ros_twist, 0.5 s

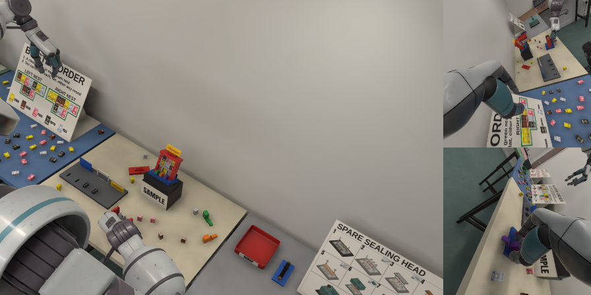R 432 -42 41, 47 -1 -88, 19 98 8, 18, tips 22 31 153, 23 86 155, 9 54 92. L 674 564 328, -1 0 -100, -26 96 0, 16, tips 22 -32 153, 23 -84 154, 9 -54 93. Base. Camera -224 -643 1274, 69 30 -66, 53 -83 17

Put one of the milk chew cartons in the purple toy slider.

right_twist: {linear: {x: 0.000, y: 0.000, z: 0.118}, angular: {x: 0.00, y: 0.01, z: 0.00}}
right_gripper: {position: 0.019}
right_thumb: {thumb_x: 0.000, thumb_y: 0.000, thumb_z: 0.000}
right_index: {index_x: 0.000, index_y: 0.000, index_z: 0.000}
right_middle: {middle_x: 0.000, middle_y: 0.000, middle_z: 0.000}
left_twist: {linear: {x: 0.000, y: 0.000, z: 0.000}, angular: {x: 0.00, y: 0.00, z: 0.00}}
left_gripper: {position: 0.017}
left_thumb: {thumb_x: 0.000, thumb_y: 0.000, thumb_z: 0.000}
left_index: {index_x: 0.000, index_y: 0.000, index_z: 0.000}
left_middle: {middle_x: 0.000, middle_y: 0.000, middle_z: 0.000}
cmd_vel: {linear: {x: 0.000, y: 0.000}, angular: {z: 0.000}}
